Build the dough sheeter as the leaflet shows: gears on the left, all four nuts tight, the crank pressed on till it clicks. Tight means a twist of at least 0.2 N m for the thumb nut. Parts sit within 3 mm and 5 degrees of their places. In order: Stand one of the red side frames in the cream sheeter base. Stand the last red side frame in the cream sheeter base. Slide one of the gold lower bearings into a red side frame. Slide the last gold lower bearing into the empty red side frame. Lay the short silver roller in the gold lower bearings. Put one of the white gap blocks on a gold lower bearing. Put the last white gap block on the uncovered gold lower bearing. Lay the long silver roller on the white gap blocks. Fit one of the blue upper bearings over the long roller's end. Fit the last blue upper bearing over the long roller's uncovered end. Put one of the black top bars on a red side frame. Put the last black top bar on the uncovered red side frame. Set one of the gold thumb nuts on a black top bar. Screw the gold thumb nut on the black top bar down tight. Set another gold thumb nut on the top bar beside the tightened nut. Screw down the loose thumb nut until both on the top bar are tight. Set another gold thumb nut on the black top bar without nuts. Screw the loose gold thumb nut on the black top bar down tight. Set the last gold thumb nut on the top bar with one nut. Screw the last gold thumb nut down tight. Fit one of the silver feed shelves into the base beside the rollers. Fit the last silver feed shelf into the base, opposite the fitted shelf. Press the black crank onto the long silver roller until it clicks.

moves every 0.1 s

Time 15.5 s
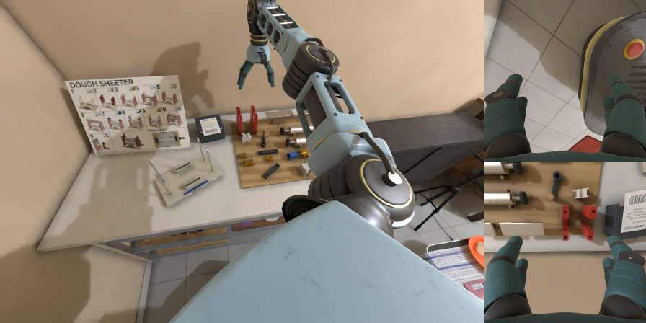C552 R514579413499600499401499484111t519434631i519566631m481566631r481434631e536540342 L440746186500600500572500570112t519566631i519434631m481434631r481566631e445617170 E456552

hold
R500513495t500512500i500488500m500488500r500512500
R501528492
R501544490501500500500t500511500i500489500m500489500r500511500
R502551492t500510499i500490499m500490499r500510499
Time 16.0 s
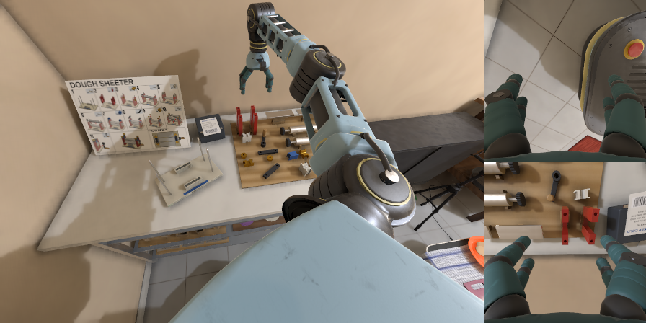C552 R514586412500600500401500484092t519446631i519555632m481555632r481445632e543544342 L440746186500600500572500570112t519566631i519434631m481434631r481566631e446617170 E456552

R502550494t500511500i500490500m500490500r500510500
R501544496500500500500t500511500i500489500m500489500r500511500
R500529497t500512500i500489500m500489500r500511500
Rt500511500i500489500m500489500r500511500
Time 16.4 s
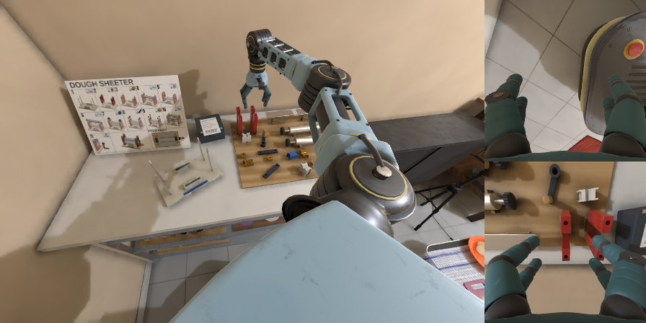C552 R514601410500600500401500484066t519460631i519542631m481542631r481458631e548551342 L440746186500600500572500570112t519566631i519434631m481434631r481566631e445617170 E456552

R500505498t500512500i500489500m500489500r500511500
Rt500512500i500488500m500488500r500512500
Rt500505500i500488500m500488500r500512500
Rt500505500i500495500m500495500r500505500
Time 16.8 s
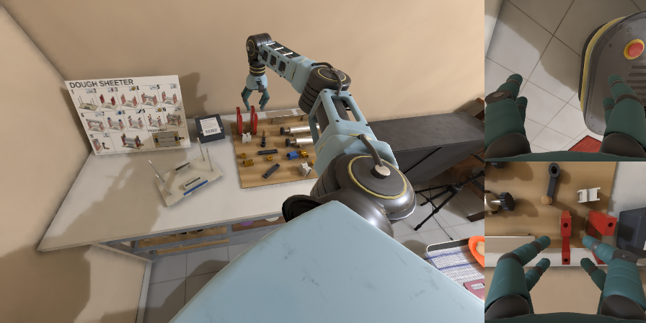C552 R514602410500600500401500484039t519473631i519529632m481529632r481471632e548551342 L440746186500600500572500570112t519566631i519434631m481434631r481566631e445617170 E456552

Rt500501499i500498499m500498499r500502499
Rt500507499i500491498m500491498r500509498
R500498498t500501500i500498500m500498500r500502500
R500498497t500506499i500491498m500491498r500509498
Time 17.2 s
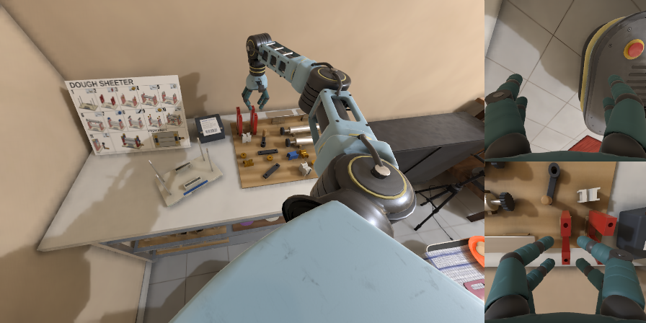C552 R514602410500600500401500484029t519478631i519523631m481523631r481477631e548551342 L440746186500600500572500570112t519566631i519434631m481434631r481566631e445617170 E456552

Rt500498500i500501500m500501500r500499500
R500498498
Rt500497501
Ri500502501m500502501r500498501
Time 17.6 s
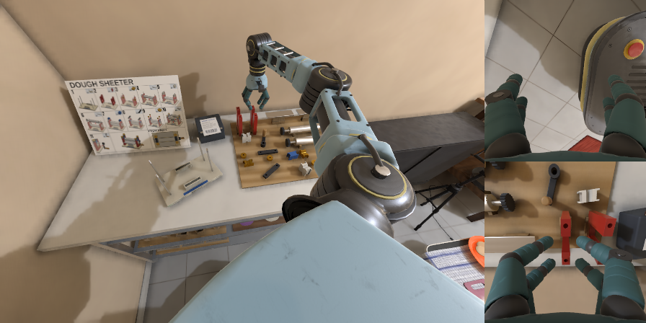C552 R514602410500600500401500484031t519476631i519523630m481523630r481477630e549551342 L440746186500600500572500570112t519566631i519434631m481434631r481566631e445617170 E456552

hold
hold
R499511499
R499522500
R499528500
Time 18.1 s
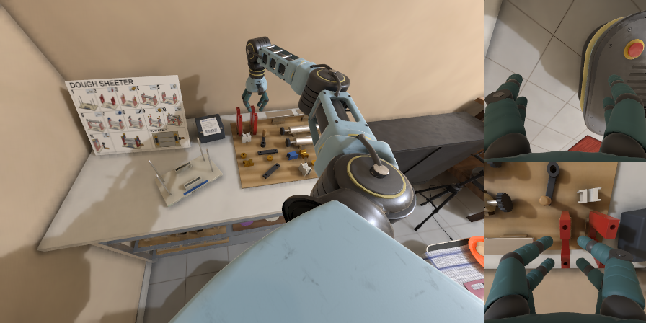C552 R514605410500600500401500484032t519476631i519524631m481524631r481476631e548552342 L440746186500600500572500570112t519566631i519434631m481434631r481566631e445617170 E456552

R499526500t500506500i500495500m500495500r500505500
R500517499
Rt500506500i500495500m500495500r500505500
Rt500506500i500495500m500495500r500505500
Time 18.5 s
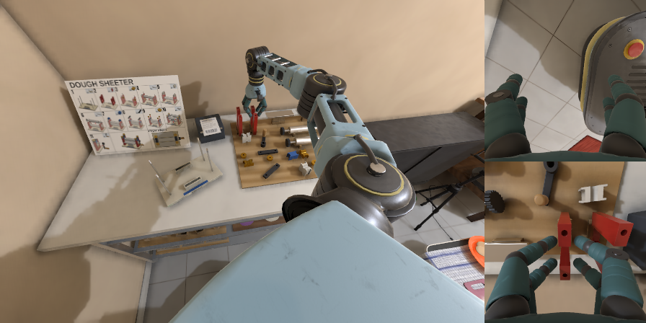C552 R513612410500600500401500484020t519482631i519519631m481519631r481481631e548555342 L440746186500600500572500570112t519566631i519434631m481434631r481566631e445617170 E456552

Rt500506500i500495500m500495500r500505500
Rt500506500i500495500m500495500r500505500
Rt500506500i500495500m500495500r500505500
Rt500500499i500499500m500499500r500505500
Rt500500499r500503500
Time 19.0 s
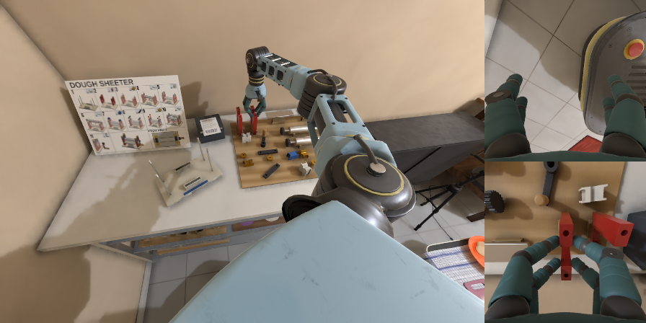C552 R513612410500600500401500484013t519486632i519516632m481516632r481486632e548555342 L440746186500600500572500570112t519566631i519434631m481434631r481566631e445617170 E456552

R500500499t500511495i500485494m500485494r500513494
Rt500521491i500472486m500472486r500525486
R500497499t500526486i500464477m500464477r500534478
R499484498t500524487
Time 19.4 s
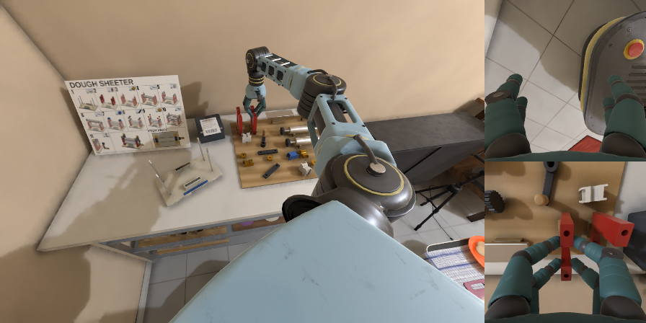C552 R513612410500600500401500484009t519489631i519515631m481514631r481488631e548555342 L440746186500600500572500570112t519566631i519434631m481434631r481566631e445617170 E456552

R498467496m500465478r500532479
R495448492500499500500
R490436487500497500500
R483433481500496500500
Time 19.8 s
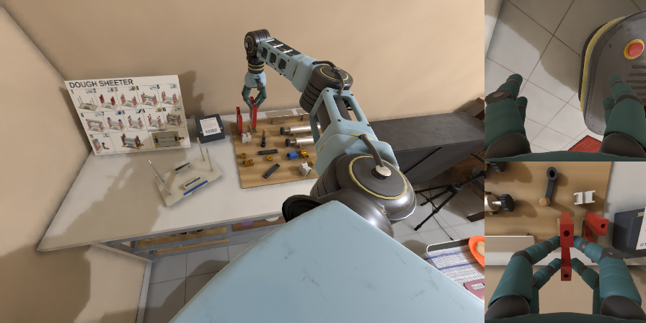C552 R512597408500600500402500483009t519489631i519515631m481514631r481488631e549551342 L440746186500600500572500570112t519566631i519434631m481434631r481566631e445617170 E456552

R476435475500494500500
R468443467500493500500
R462451460500492500500
R456462454500492500500
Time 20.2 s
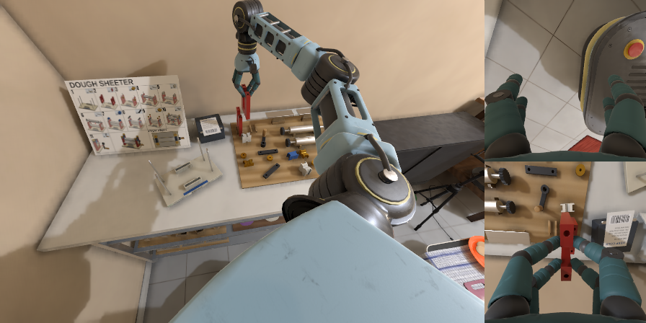C552 R502580399500600501403500476009t519489631i519515631m481514631r481488631e549545341 L440746186500600500572500570112t519566631i519434631m481434631r481566631e445617170 E456552

R452472450500492500500
R449482447499492500500e490493500
R448488446499491500500
R448493445499491500500
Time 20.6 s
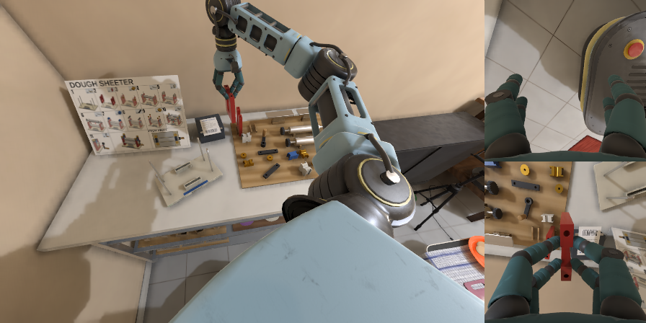C552 R486574384500600501406501467009t519489631i519515631m481514631r481488631e547543341 L440746186500600500572500570112t519566631i519434631m481434631r481566631e446617170 E456552

R448495445499492500500
R447496445499492501500
R447496445499492501500
R447496445499492501500e468491498
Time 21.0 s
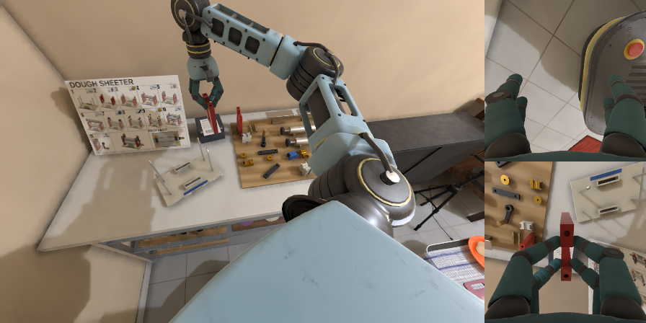C552 R472574369500600501408500460009t519489631i519515631m481514631r481488631e539542342 L440746186500600500572500570112t519566631i519434631m481434631r481566631e446617170 E456552

R447496445499492500500e463487496
R447496445499492500500e460488494
R447496445499491500500e456491492
R448496445500491501500e455493490
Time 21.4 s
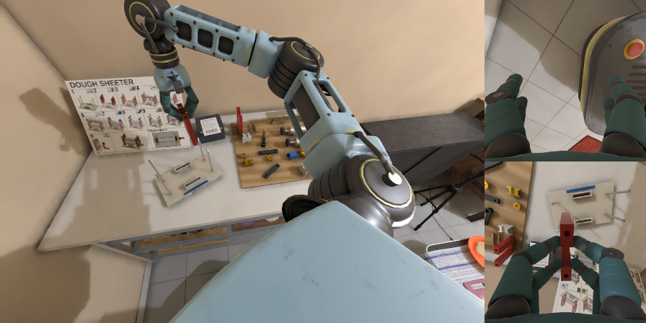C552 R453573351501600500413501451009t519489631i519515631m481514631r481488631e528539341 L440746186500600500572500570112t519566631i519434631m481434631r481566631e446617170 E456552

R448496445500491501500e455489486
R449496446500492501500e455485482
R451497448499493501500e454486479
R456497453499494501500
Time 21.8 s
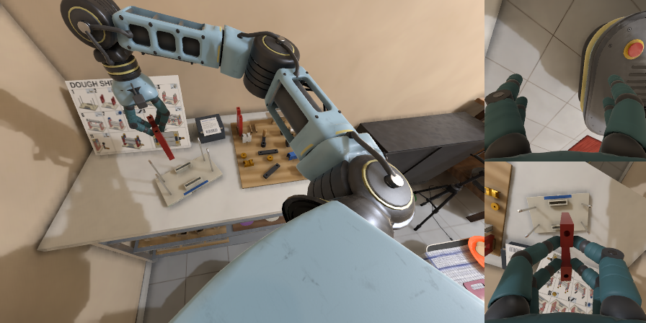C552 R438572335501600500417501444009t519489631i519515631m481514631r481488631e514535336 L440746186500600500572500570112t519566631i519434631m481434631r481566631e446617171 E456552

R462498459500495501500
R472503469500496501500
R481508479
R490509489
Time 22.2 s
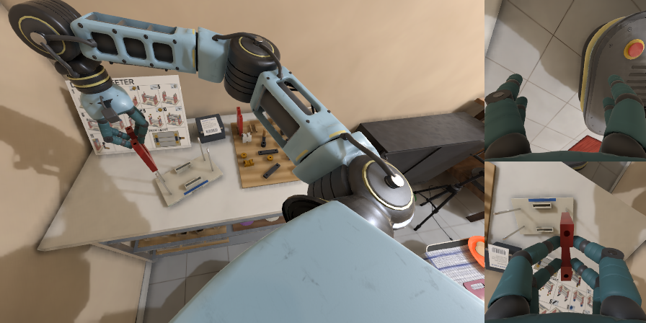C552 R428573326500600500419500441009t519489631i519515631m481514631r481488631e504534331 L440746186500600500572500570112t519566631i519434631m481434631r481566631e446617170 E456552

R496505495
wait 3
Rt500523488i500464477
hold
hold
R502499500
R503499500
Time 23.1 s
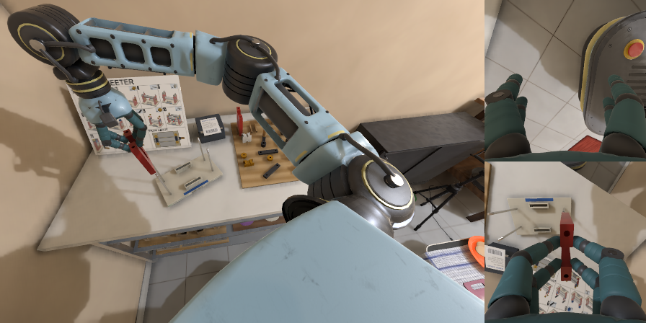C552 R428575325500600500420500441009t519489631i519514631m481514631r481488631e503534330 L440746186500600500572500570112t519566631i519434631m481434631r481566631e446617170 E456552

hold
hold
hold
hold
R505498498499499501500
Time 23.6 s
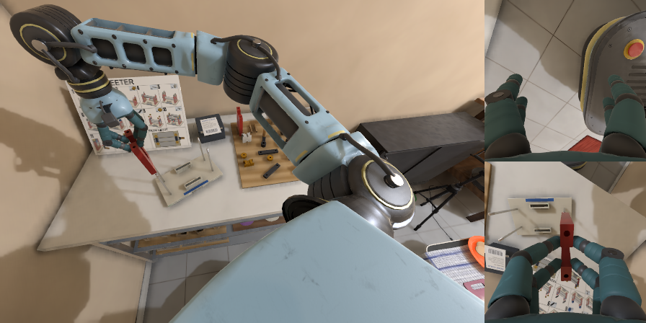C552 R428575325500600500420500441009t519489631i519514631m481514631r481488631e503535330 L440746186500600500572500570112t519566631i519434631m481434631r481566631e446617170 E456552

R508498497498498501500
R509498497
hold
R503499499
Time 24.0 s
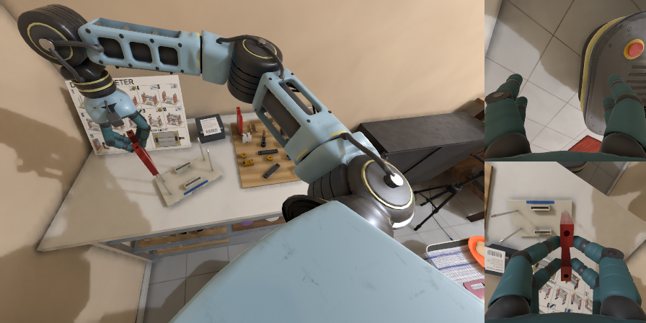C552 R430575325499600498421498439009t519489631i519514631m481514631r481488631e505535332 L440746186500600500572500570112t519566631i519434631m481434631r481566631e446617170 E456552

hold
hold
hold
hold
R502501500
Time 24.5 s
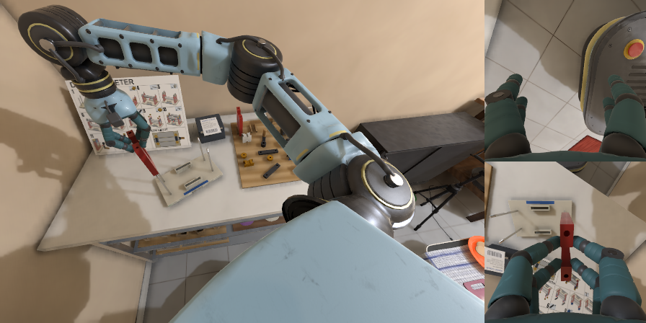C552 R430575325499600498421498439009t519489631i519514631m481514631r481488631e505535332 L440746186500600500572500570112t519566631i519434631m481434631r481566631e446617170 E456552

R501503500
R501505500t500522489
R501504500500500501500
R501504499
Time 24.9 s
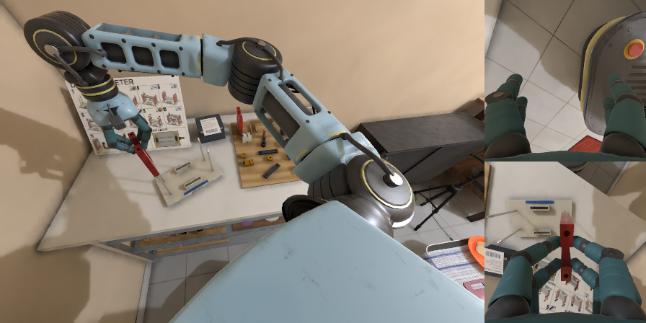C552 R430577325499600498421498439009t519489631i519514631m481514631r481488631e505536332 L440746186500600500572500570112t519566631i519434631m481434631r481566631e446617170 E456552

R501503499
R502502499
hold
hold
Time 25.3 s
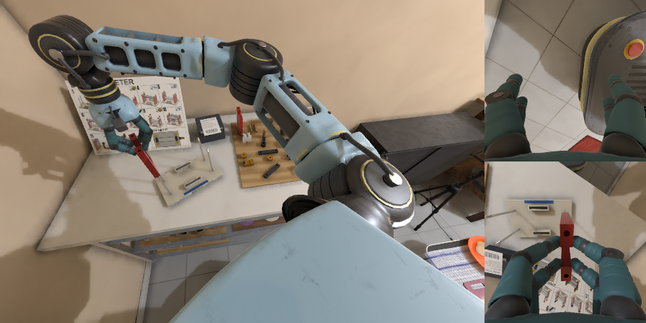C552 R430578325498600498421498439009t519489631i519514631m481514631r481488631e506536332 L440746186500600500572500570112t519566631i519434631m481434631r481566631e446617170 E456552

hold
R501513500
R501528500
R501542500
R501548500
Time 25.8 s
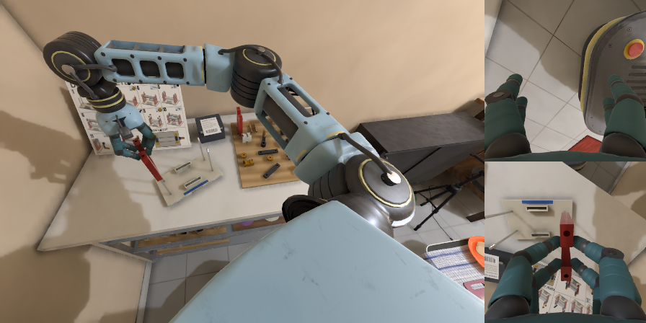C552 R430584325498600498421498439009t519489631i519514631m481514631r481488631e506539333 L440746186500600500572500570112t519566631i519434631m481434631r481566631e446617170 E456552

R501551499
R501550499
R502546499
R502539499
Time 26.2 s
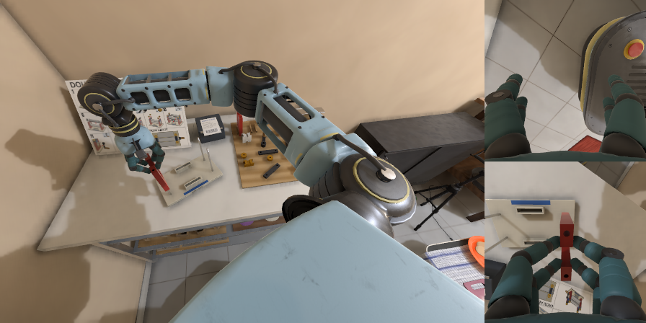C552 R430601325498600498421498439009t519489631i519514631m481514631r481488631e507546335 L440746186500600500572500570112t519566631i519434631m481434631r481566631e446617170 E456552

R502530499
R502522500
R501512500
hold
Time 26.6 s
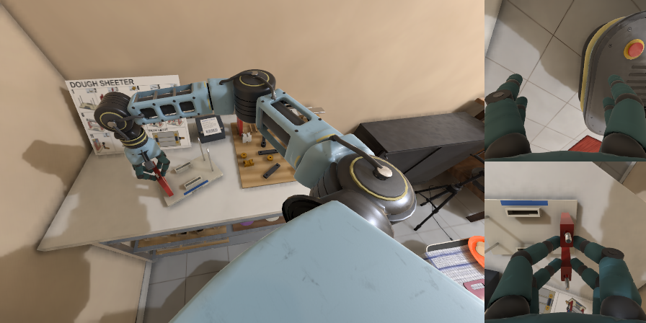C552 R430609325498600498421498439009t519489631i519514631m481514631r481488631e507550335 L440746186500600500572500570112t519566631i519434631m481434631r481566631e446617170 E456552

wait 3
R502500500t500511495i500480490m500480491r500518491
Rt500499500i500499500m500499500r500499500
Rt500498500i500502500m500502500r500498500
R502497500t500496500i500504500m500504500r500496500
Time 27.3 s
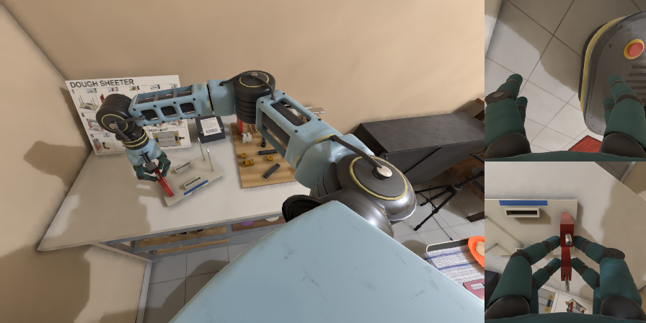C552 R430610325498600498421498439012t519487631i519516632m481515632r481487631e507551335 L440746186500600500572500570112t519566631i519434631m481434631r481566631e446617171 E456552

R501483500t500492500i500506500m500506500r500493500
R502466501i500506499m500506499
R506449506500501500500t500496500i500502499m500503499
R513443513500502500500m500500499
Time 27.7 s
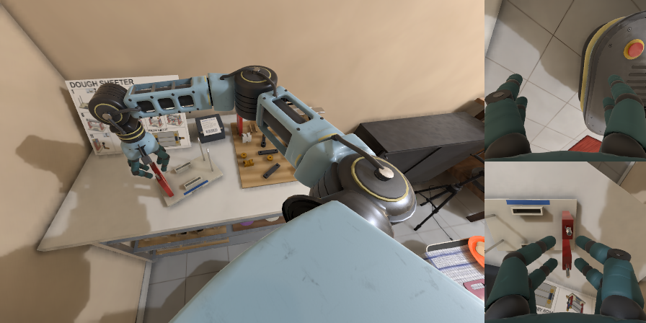C552 R430604325498600498421498439025t519480631i519522631m481521631r481481631e507547335 L440746186500600500572500570112t519566631i519434631m481434631r481566631e446617170 E456552

R525456529500505499500m500499500
R536475543500507499500t500496500i500502500m500503500r500496500
R544493554500509499500
R548504558500510499500
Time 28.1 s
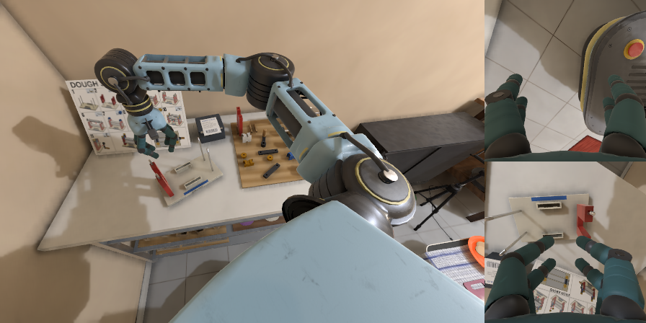C552 R439591337498600498417498445029t519477631i519523631m481523631r481477631e516543339 L440746187500600500572500570112t519566631i519434631m481434631r481566631e446617171 E456552

R549508559501511499500
R550510559501511499500
R550510560501511499500
R549511560501511499500e535502504
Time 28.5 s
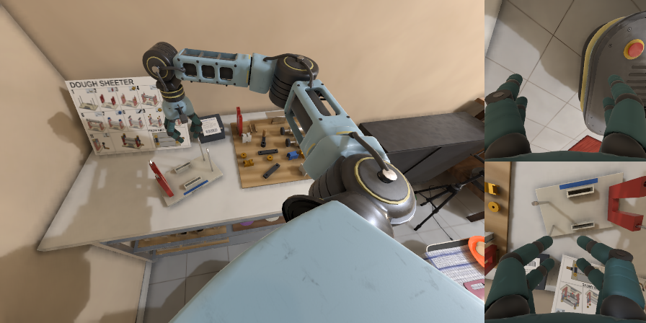C552 R452594353499600499412498453031t519476631i519524631m481524631r481476631e530545342 L440746186500600500572500570112t519566631i519434631m481434631r481566631e446617170 E456552

R549511560501511499500
R549510559501511499500
R549510559501510499500
R549510559501510499500
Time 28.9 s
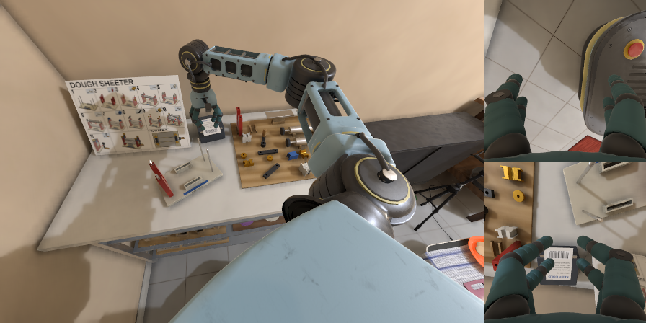C552 R469598374499600499406499465031t519476631i519524631m481524631r481476631e539546343 L440746186500600500572500570112t519566631i519434631m481434631r481566631e446617170 E456552

R549511559501510499500
R548510559501511499500
R547510557501511499500
R545509554501510499500
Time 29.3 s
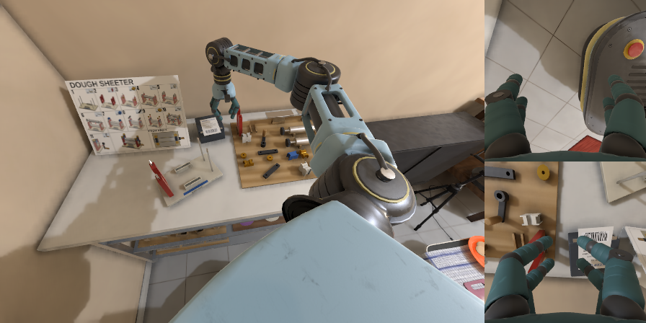C552 R484601393500600499403499476031t519476631i519524631m481524631r481476631e542548342 L440746186500600500572500570112t519566631i519434631m481434631r481566631e446617170 E456552

R540508548502508500500
R533506540502506500500
R521504526
R511502513
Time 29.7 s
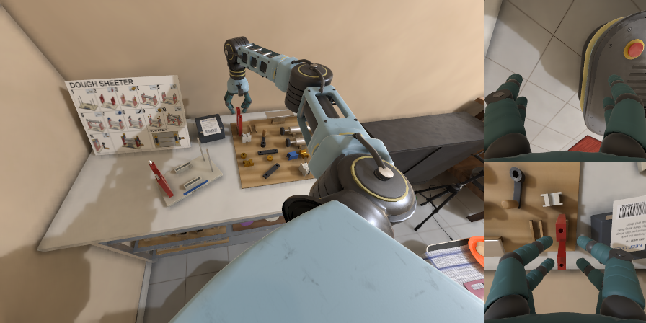C552 R496604406499600499401499484031t519476631i519524631m481524631r481476631e538550343 L440746186500600500572500570112t519566631i519434631m481434631r481566631e445617170 E456552

hold
R501499500501500499500
hold
hold
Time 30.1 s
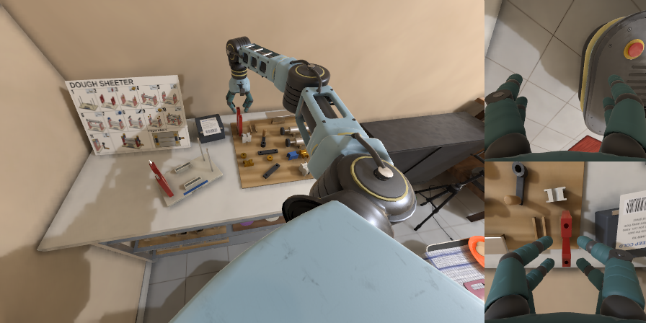C552 R497604408500600500401500484031t519476631i519524631m481524631r481476631e537550343 L440746186500600500572500570112t519566631i519434631m481434631r481566631e446617170 E456552

R499508499
R499517499
R499523499500501500500
R499521499t500505500i500496500m500496500r500505500
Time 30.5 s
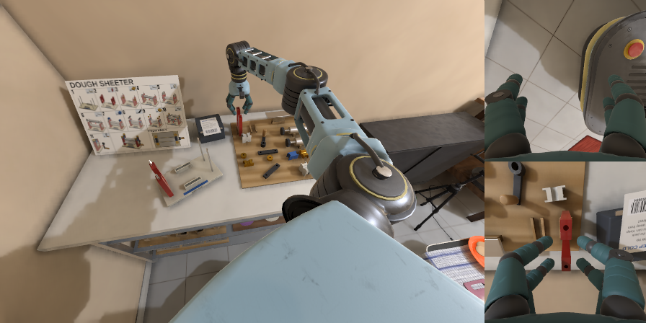C552 R497607408500600500401500484031t519476631i519524631m481524631r481476631e536551343 L440746186500600500572500570112t519566631i519434631m481434631r481566631e446617170 E456552

R499514499
Rt500505500i500496500m500496500r500505500
Rt500505500i500496500m500496500r500505500
Rt500505500i500496500m500496500r500505500
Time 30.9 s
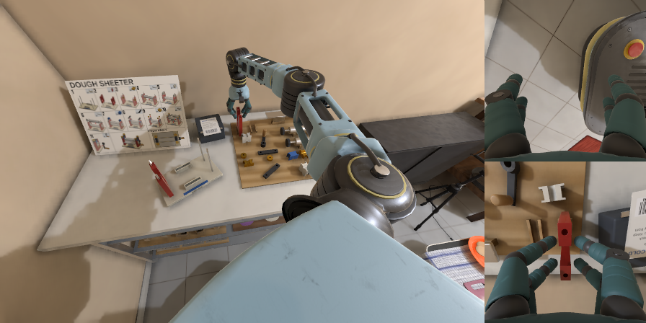C552 R496612408500600500401500485021t519482631i519519631m481520631r481481631e536553343 L440746186500600500572500570112t519566631i519434631m481434631r481566631e446617170 E456552

Rt500505500i500496500m500496500r500505500
Rt500505500i500496500m500496500r500505500
Rt500505500i500496500m500496500r500505500
Rt500499500i500501500m500499500r500505500
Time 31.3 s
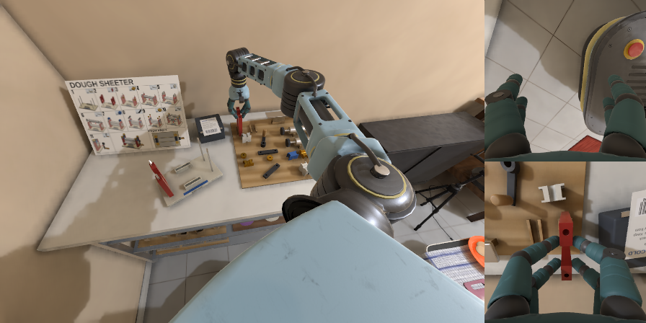C552 R496612408500600500401500485013t519487632i519516631m481517631r481487632e536553343 L440746186500600500572500570112t519566631i519434631m481434631r481566631e446617170 E456552

Rt500505497i500492497m500493497r500507497
Rt500514493i500478490m500479491r500520490
Rt500522489i500467482m500468482r500531481
Rt500523488i500466479m500467480r500532479
R500498498t500522488i500467480
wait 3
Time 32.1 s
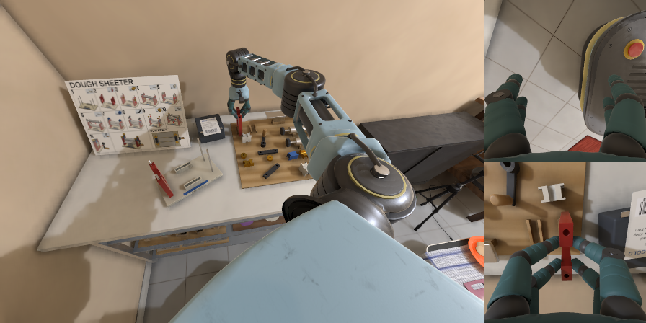C552 R496612408500600500401500485009t519489630i519514630m481514630r481489631e536553342 L440746186500600500572500570112t519566631i519434631m481434631r481566631e446617170 E456552

R498482494501498500500
R494466488501497500500
R487454475500493500500
R480451461500490500500
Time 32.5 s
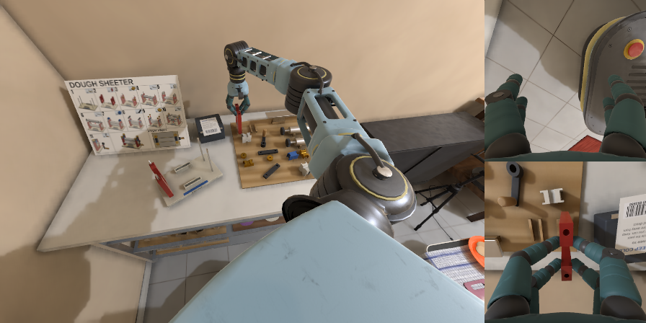C552 R495605405500600501402500482009t519489630i519514630m481514630r481489630e539550342 L440746186500600500572500570112t519566631i519434631m481434631r481566631e446617170 E456552

R473455448499487500500
R469459441499486500500
R467463437499485500500e510486498
R466465436499485500500e504486498
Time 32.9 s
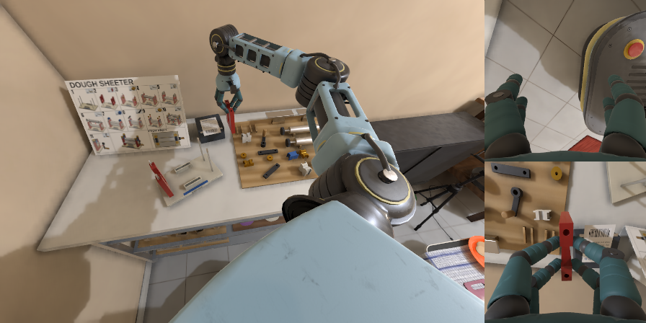C552 R486592389500600501405500468009t519489630i519514630m481514630r481489630e545546342 L440746186500600500572500570112t519566631i519434631m481434631r481566631e446617170 E456552

R465466436499485500500
R466466436499485500500
R466467436499485500500
R467467438499485500500
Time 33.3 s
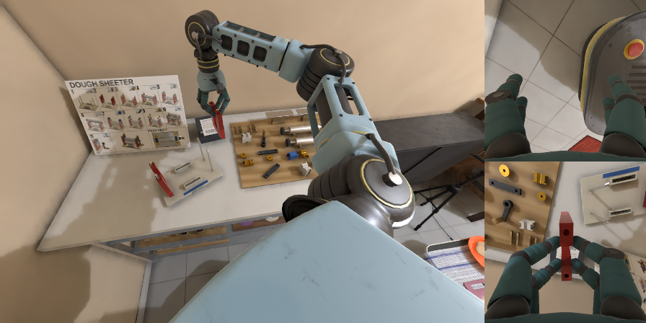C552 R476583373500600501410501455009t519489630i519514630m481514630r481489630e544541341 L440746186500600500572500570112t519566631i519434631m481434631r481566631e446617170 E456552

R470470443499487500500
R474474450499489500500
R480485461499492500500t500521489i500467479
R486496472499495500500
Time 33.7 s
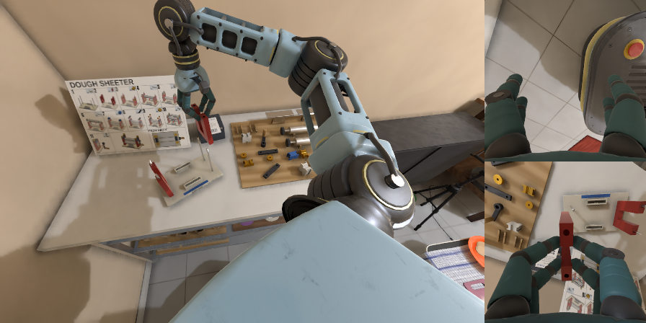C552 R466574354500600501418501443009t519489630i519514630m481514630r481489630e539538341 L440746186500600500572500570112t519566631i519434631m481434631r481566631e446617170 E456552

R492501483499497500500
hold
hold
hold
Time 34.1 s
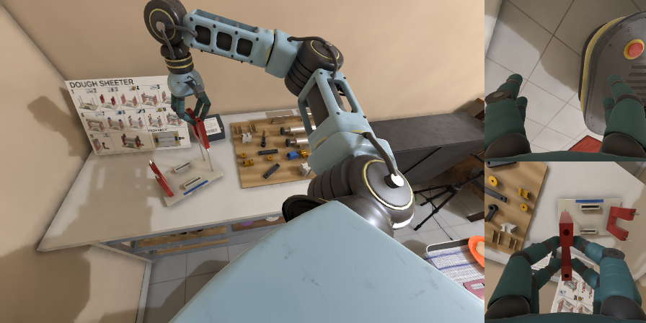C552 R464575350500600500419500441009t519489630i519514630m481514630r481489630e537538341 L440746186500600500572500570112t519566631i519434631m481434631r481566631e446617170 E456552

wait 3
R501499499
hold
hold
R501500500
R501501500500500501500
R502503501
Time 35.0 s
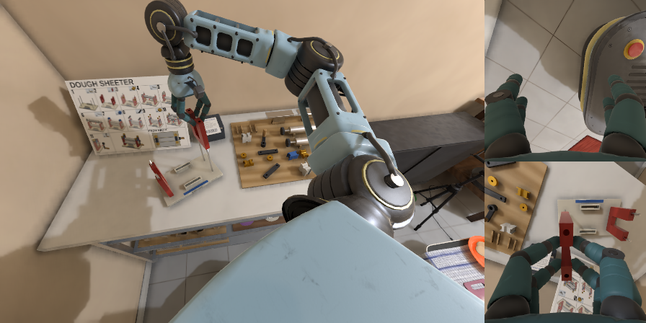C552 R464575351500600500420500441009t519489630i519514630m481514630r481489630e538538341 L440746186500600500572500570112t519566631i519434631m481434631r481566631e446617170 E456552

R502503501499500502500
R502504501
R501504500
R501504499
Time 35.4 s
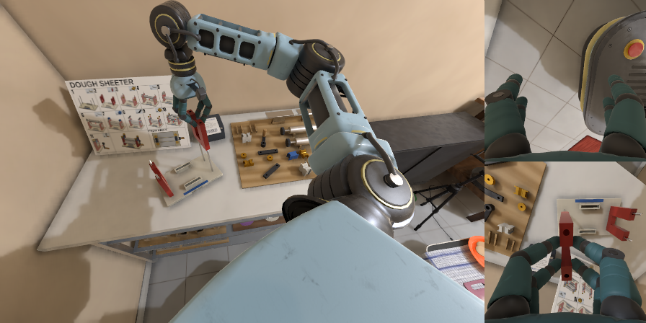C552 R464577351499600499420498441009t519489630i519514630m481514630r481489630e539539342 L440746186500600500572500570112t519566631i519434631m481434631r481566631e446617170 E456552

R501504499t500520490m500467480r500532479
R501503499
hold
hold
